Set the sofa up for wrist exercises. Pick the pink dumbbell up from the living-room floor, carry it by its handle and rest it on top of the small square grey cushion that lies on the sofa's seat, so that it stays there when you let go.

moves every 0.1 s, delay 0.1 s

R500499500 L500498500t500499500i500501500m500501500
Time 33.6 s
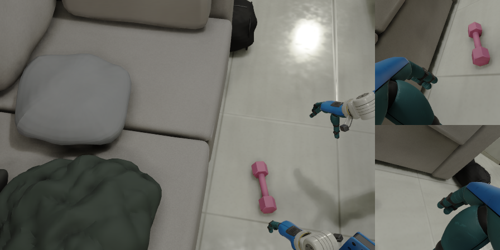C552 R617809494500600500443500582096t515488623i521606624m504606625e708735497 L573832393500600500557500418096t515512623i521394624m504394625e623785298

L500500504500498500500t500489501i500512501m500512500
L500503511500496500500i500513501
L501507521501492499500t500485501i500513501m500512500
R501498500 L500511532502488498500t500487500i500511500m500512500
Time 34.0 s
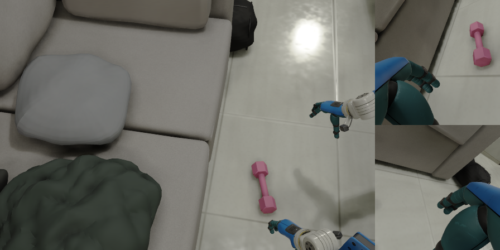C552 R617809494500600500443500582096t515488623i521606624m504606625e708735497 L573833395500600500560500420082t515502624i521406625m504404625e623786300

L500515542502483498500t500495500i500502500m500502500
L500518548502481498500t500486500i500509500m500505500
L500519552502479497500t500496500i500501500m500501500
L500520553502479497500t500486499i500509499m500506499
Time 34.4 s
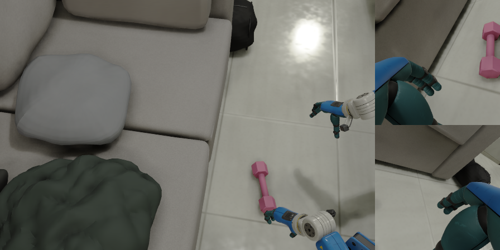C552 R617809494500600500443500582096t515488623i521606624m504606625e708735497 L573840411504600503576499435062t515490625i521415626m504411625e627798317

L501520554502479497500t500503500i500500499m500504500e510519564
L501519553502480498500i500499500e497510554
L501519553503479498500e482503548
L500519553503479498500e472498546
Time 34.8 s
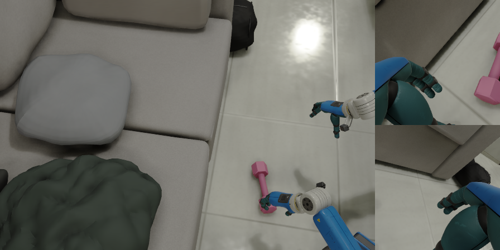C552 R617809494500600500443500582096t515488623i521606624m504606625e708735497 L573848432507600507591497458058t515489625i521416625m504416625e630806341

L500520552503479498500e470494548
L499520552502479497500e470491552
L499519549502480497500e473487553
L499516545502482497500e478485551
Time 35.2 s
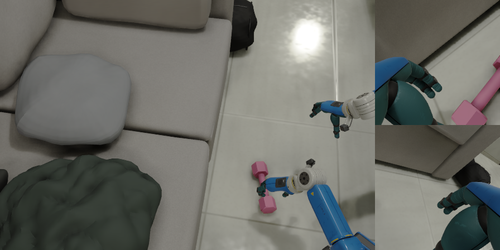C552 R617809494500600500443500582096t515488623i521606624m504606625e708735497 L574856453508599512599494485060t515490625i521415626m504416625e619804359

L500513538502485498500e484484545
L500510531502488499500e488485538
L500507522502491499500e493487529
L500504515501494499500e498491521
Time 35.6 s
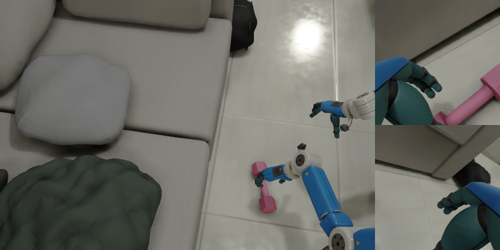C552 R617809494500600500443500582096t515488623i521606624m504606625e708735497 L573862467507599515600492504060t515490625i521415626m504416625e612798378

L501502508501496499500e501495513
hold
L500499500
hold
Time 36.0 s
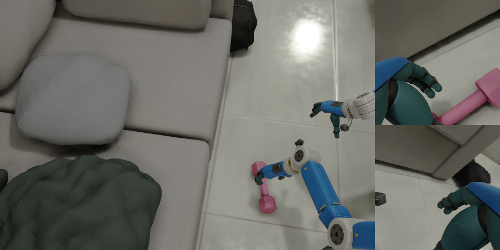C552 R617809494500600500443500582096t515488623i521606624m504606625e708735497 L574863470508598516599491509060t515490625i521415626m504416625e612796383

hold
hold
hold
L500498500
L500497500
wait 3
L498504501t500496500i500505500m500505500
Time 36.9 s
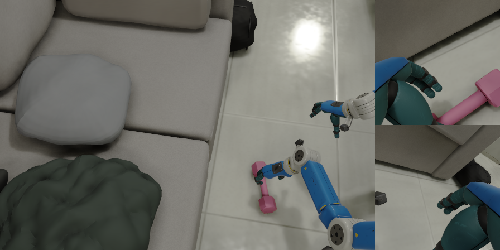C552 R617809494500600500443500582096t515488623i521606624m504606625e708735497 L574862470508598516599491508060t515490625i521415626m504416625e612796383

L496510502
L493519505t500495500i500505500m500505500
L492526507t500498500i500501500m500501500
L493530506500499501500t501488499i500507499m500504499
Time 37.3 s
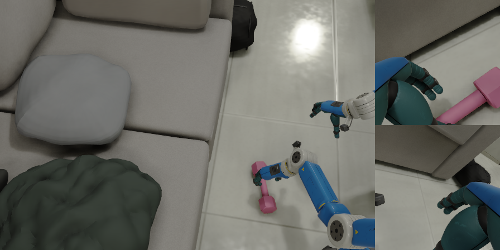C552 R617809494500600500443500582096t515488623i521606624m504606625e708735497 L572868471508598516599491508051t515486625i521420626m504421625e612795386

L495529504t500497500i500503500m500502500
L498524501t500489498i500508499m500505499
L499519500t499505500i500497500m500499500
L500513499i500497500
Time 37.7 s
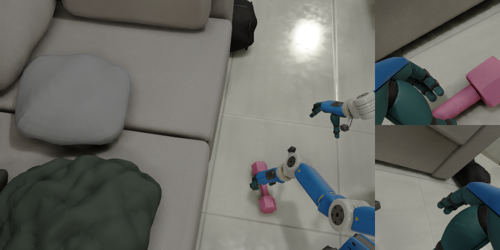C552 R617809494500600500443500582096t515488623i521606624m504606625e708735497 L570879473507598516599492509038t516478624i521426625m504424625e613790395

L500507500
L500502500
hold
hold
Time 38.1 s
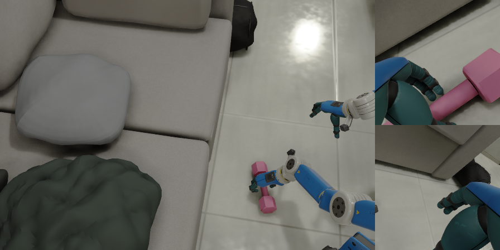C552 R617809494500600500443500582096t515488623i521606624m504606625e708735497 L570882473507598516599492509048t515485624i521422625m504422625e614788400

hold
L500499500t500494500i500505500m500504500
L500500500
Lm500504500
L500499500t500496500i500504500m500504500
Lt500496500i500504500m500504500
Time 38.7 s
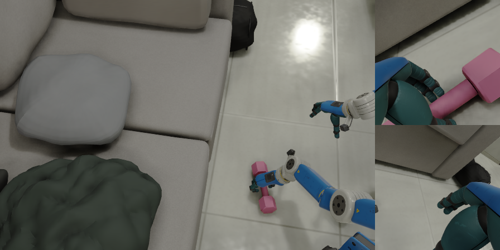C552 R617809494500600500443500582096t515488623i521606624m504606625e708735497 L570883473507598516599492509038t515479624i521427625m504426625e614787401

Li500504500m500504500
Lt500496500i500504500m500504500
Lt500496500i500504500m500504500
Lt500496500i500504500m500504500
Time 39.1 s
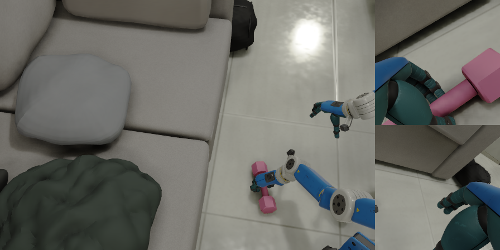C552 R617809494500600500443500582096t515488623i521606624m504606625e708735497 L570883473507598516599492509029t515475624i521432625m504431625e614787401

Lt500496500i500504500m500504500
Lt500496500i500504500m500504500
Lt500501500i500505500m500504500
Lt500501500i500499500m500504500
Lt501493499i500504499m500501500
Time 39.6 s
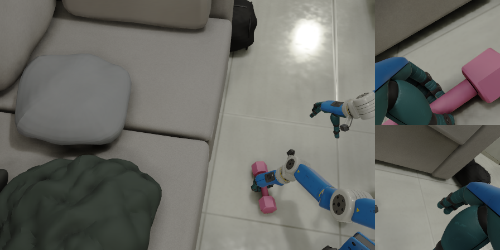C552 R617809494500600500443500582096t515488623i521606624m504606625e708735497 L570883473507598516599492509022t515473625i521436626m504436625e614787401

Lt502481495i500509497m500503499
Lt503471490i499516494m500506497
Lt503471489i499518493m500508496
Li499519493m500509496
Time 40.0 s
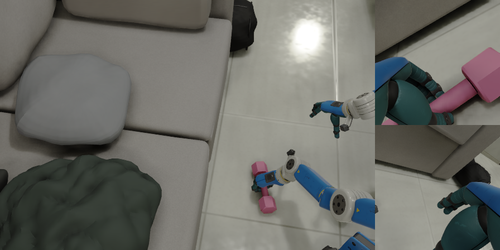C552 R617809494500600500443500582096t515488623i521606624m504606625e708735497 L570883473507598516599492509018t515470624i521437625m504437625e615787401

hold
hold
hold
L501496501
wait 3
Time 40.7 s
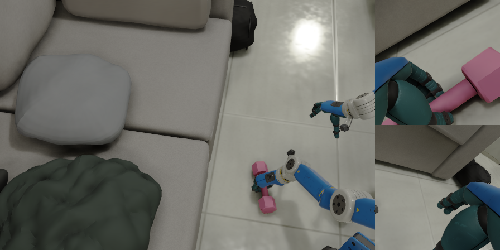C552 R617809494500600500443500582096t515488623i521606624m504606625e708735497 L570883473507598516599492509017t515469624i522437625m504437625e615787401

L500495500
R500496499 L500493500e498499498
R500492499e500495500 L499490500e498495499
R500487499e500490500 L499484501e499488500
R501482500e500485500 L499478502e500483500
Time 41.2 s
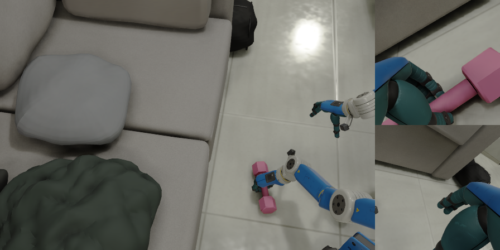C552 R617808494500600500443500582096t515488623i521606624m504606625e708734497 L570882473507598516599491510018t515469624i522437625m504437625e614786401

R501477500e500480500 L500473501e500481498
R501473499e500477500 L500467500e498484491
R501471499e500476500 L500464500e497484488
R501472500e500476500 L499466499e497482492
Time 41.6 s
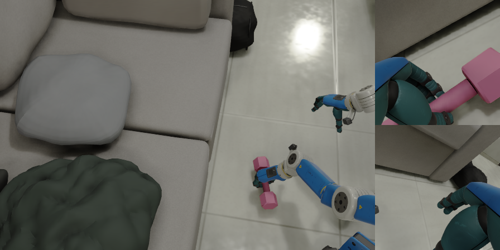C552 R617799494500600500443500582096t515488623i521606624m504606625e708727497 L570873473507598516599492510018t515469624i522437625m504437625e614780400

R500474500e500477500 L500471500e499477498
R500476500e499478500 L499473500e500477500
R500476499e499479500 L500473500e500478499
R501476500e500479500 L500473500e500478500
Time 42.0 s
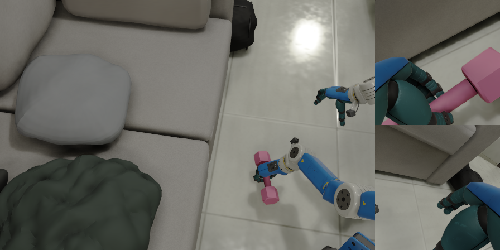C552 R617790494500600500443500582096t515488623i521606624m504606625e708718497 L570863473507598516599492509018t515469624i522437625m504437625e613773398

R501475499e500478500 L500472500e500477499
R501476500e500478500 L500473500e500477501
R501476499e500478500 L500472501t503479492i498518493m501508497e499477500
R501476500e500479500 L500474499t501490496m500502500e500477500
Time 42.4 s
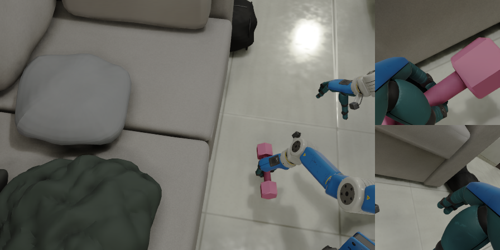C552 R617781494500600500443500582096t515488623i521606624m504606625e708709497 L570854473507598516599492509000t516455620i521445623m504445621e614764398

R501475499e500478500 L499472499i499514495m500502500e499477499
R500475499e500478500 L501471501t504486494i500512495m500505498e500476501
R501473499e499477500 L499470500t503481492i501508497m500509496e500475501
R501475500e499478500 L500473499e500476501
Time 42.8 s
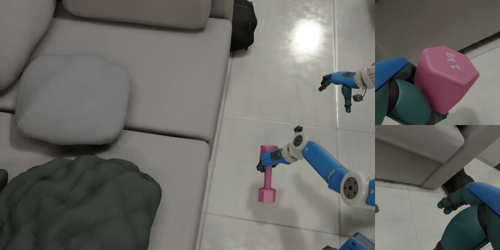C552 R617772494500600500443500582096t515488623i521606624m504606625e709700497 L570846473507598517599491509000t514456621i520447623m505443624e613756397

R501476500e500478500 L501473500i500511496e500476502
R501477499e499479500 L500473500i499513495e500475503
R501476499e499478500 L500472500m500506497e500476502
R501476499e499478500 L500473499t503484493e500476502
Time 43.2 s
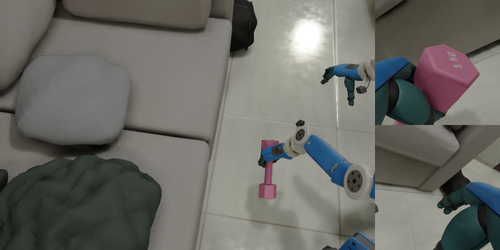C552 R617764494500600500443500582096t515488623i521606624m504606625e709692497 L570837473507598517599491509000t514454620i520446624m504445624e613747397

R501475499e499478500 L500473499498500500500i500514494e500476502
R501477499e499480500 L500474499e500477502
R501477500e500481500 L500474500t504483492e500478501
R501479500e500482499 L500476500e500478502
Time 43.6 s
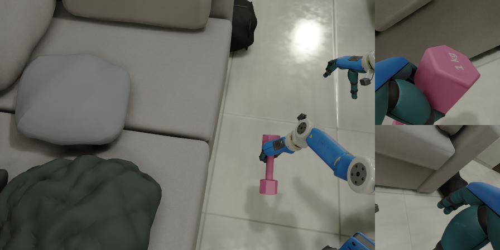C552 R617756494500600500443500582096t515488623i521606624m504606625e708683497 L570829473507598516599491509000t514454620i521447623m504445623e613739397

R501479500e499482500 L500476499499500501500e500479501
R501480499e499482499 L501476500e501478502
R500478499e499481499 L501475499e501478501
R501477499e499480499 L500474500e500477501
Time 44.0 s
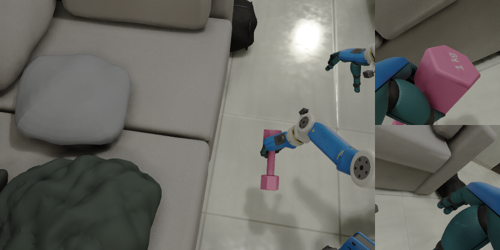C552 R617748494500600500443500582096t515488623i521606624m504606625e709676497 L570822473507598516599491509000t514454620i521447623m504445623e613731397

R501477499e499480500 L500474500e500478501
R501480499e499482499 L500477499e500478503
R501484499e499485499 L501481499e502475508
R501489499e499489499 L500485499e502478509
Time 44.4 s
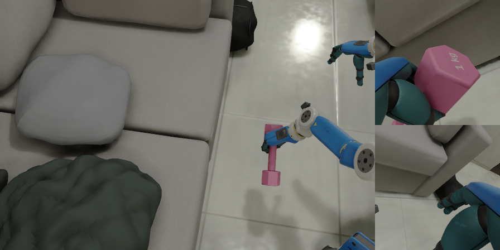C552 R617741494500600500443500582096t515488623i521606624m504606625e708668497 L570814473507598516599491509000t514454620i521447623m504445623e613723397

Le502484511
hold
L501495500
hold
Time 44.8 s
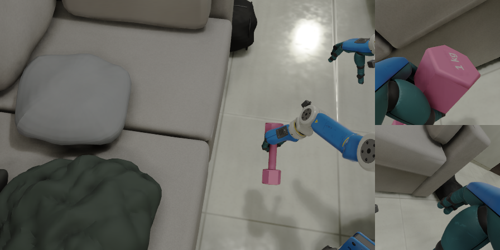C552 R617740494501600500443500582096t515488623i521606624m504606625e708665497 L570813473507598516599491509000t514454620i521447623m504445623e614717400

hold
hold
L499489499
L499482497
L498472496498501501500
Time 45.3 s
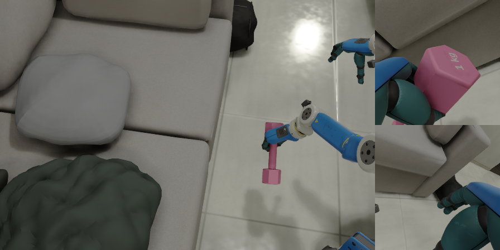C552 R617740494500600500443500582096t515488623i521606624m504606625e708665497 L570812473507598516599491509000t514454620i521447623m504445623e614718400

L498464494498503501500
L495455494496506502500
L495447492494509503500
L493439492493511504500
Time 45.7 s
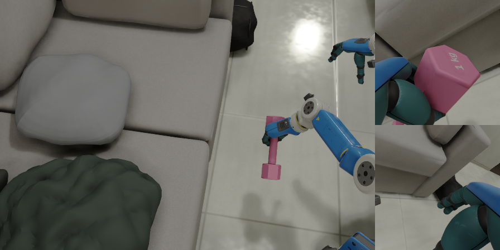C552 R617739494500600500443500582096t515488623i521606624m504606625e708665497 L568799471506599513600493505000t514454620i521447623m504445623e611723389

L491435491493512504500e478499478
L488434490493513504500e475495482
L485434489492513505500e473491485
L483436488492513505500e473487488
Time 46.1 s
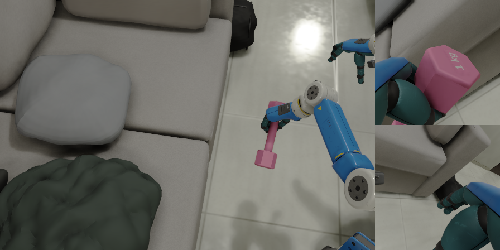C552 R617739494500600500443500582096t515488623i521606624m504606625e708665497 L564777466503600504599498489000t514454620i521447623m504445623e604724379

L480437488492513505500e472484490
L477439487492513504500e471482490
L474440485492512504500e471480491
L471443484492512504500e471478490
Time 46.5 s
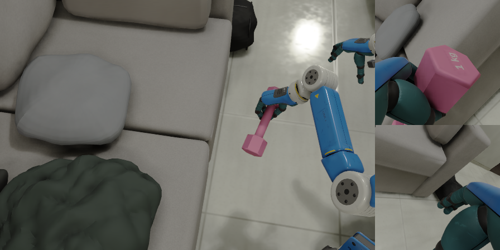C552 R617739494500600500443500582096t515488623i521606624m504606625e708665497 L556755461497600495596501472000t514454620i521447623m504445623e594719374

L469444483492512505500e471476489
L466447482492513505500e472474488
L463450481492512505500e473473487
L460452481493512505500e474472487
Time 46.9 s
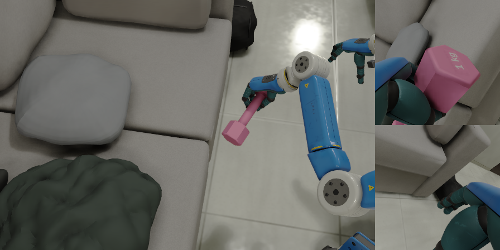C552 R617739494500600500443500582096t515488623i521606624m504606625e708665497 L545739455491599487591503458000t515455620i521447623m504445623e583711369

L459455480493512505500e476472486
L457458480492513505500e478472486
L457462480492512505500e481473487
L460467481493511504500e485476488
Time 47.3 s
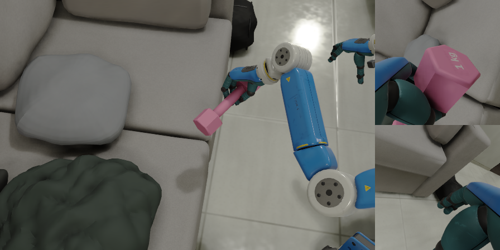C552 R617739494501600500443500582096t515488623i521606624m504606625e708665497 L526722446482596480581503441000t515454620i521447623m504445623e574700364

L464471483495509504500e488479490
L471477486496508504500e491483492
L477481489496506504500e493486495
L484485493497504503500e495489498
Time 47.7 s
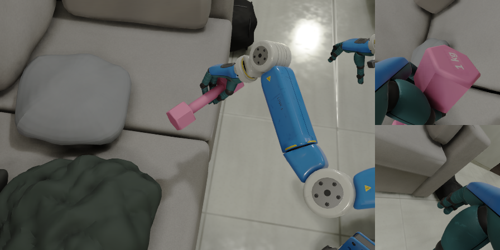C552 R617739494501600500443500582096t515488623i521606624m504606625e708665497 L512714440476594476573502432000t515454620i521447623m504445623e568692360

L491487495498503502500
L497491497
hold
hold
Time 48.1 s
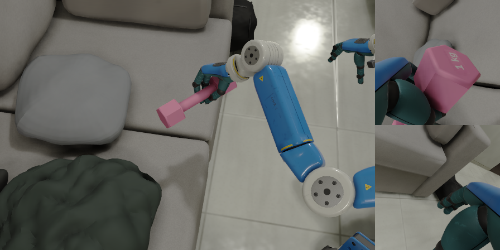C552 R617739494501600500443500582096t515488623i521606624m504606625e708665497 L508712438474593475570501429000t515454620i521447623m504445623e567689359

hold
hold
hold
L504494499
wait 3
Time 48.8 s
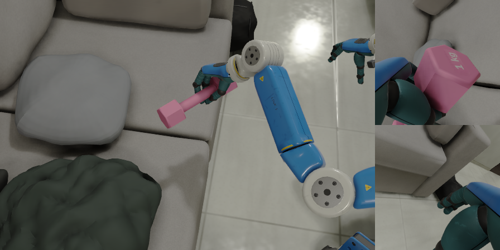C552 R617739494501600500443500582096t515488623i521606624m504606625e708665497 L508712438474593475571501429000t515454620i521447623m504445623e567689358

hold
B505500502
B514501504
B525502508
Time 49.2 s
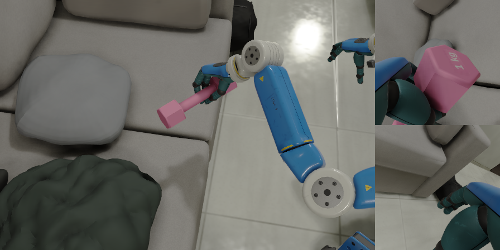C552 R616739494500600500442500582096t515488623i521606624m504606625e708665497 L507711438474593475571501429000t515455620i521447623m504445623e567689359

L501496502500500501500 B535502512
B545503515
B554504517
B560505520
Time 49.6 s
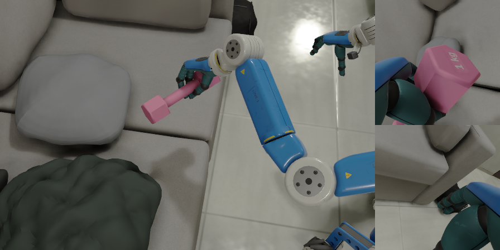C552 R601739503500600500440500580096t515488623i521606624m504606625e695665508 L495711444474593475573502432000t515454620i521447623m504445623e559689365

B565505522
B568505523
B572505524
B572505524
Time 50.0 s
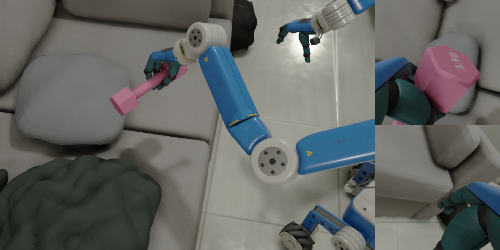C552 R576739518501600500435500576096t515488623i521606624m504606625e670665528 L473712452476593473577502437000t515454620i521447623m504445623e542689376

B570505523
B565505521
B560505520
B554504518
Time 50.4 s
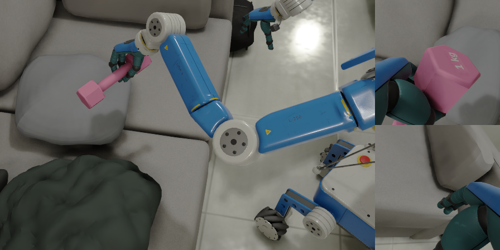C552 R548740531501600500430501571096t515488623i521606624m504606625e641665547 L450712459478593472581501442000t515454620i521447623m504445623e524689388

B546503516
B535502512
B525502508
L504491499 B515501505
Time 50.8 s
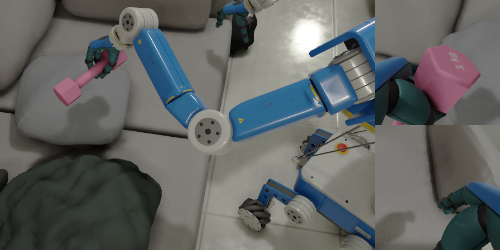C552 R530740539501600500427501568096t515488623i521606624m504606625e621665560 L435712462480593471584501445000t515454620i521447623m504445623e511689395

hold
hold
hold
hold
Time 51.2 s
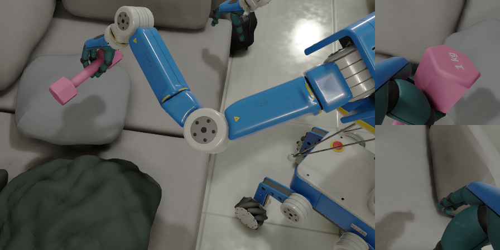C552 R528739539501600500427500568096t515488623i521606624m504606625e617665562 L434712462479593471584502446000t515454620i521447623m504445623e508689396

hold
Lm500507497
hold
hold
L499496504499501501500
